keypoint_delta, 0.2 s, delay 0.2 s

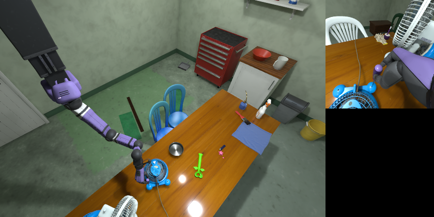R -123 1240 343, 40 91 -4, -24 6 -97, 1, tips 16 31 121, 16 63 122, 7 32 70, -8 28 64, -17 31 56. Base. Camera 2238, 0 76 65, 100 0 0

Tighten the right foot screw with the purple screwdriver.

R500500484495498529509497537t506537480i508460481m500499500r500500499l500500501 B500500500
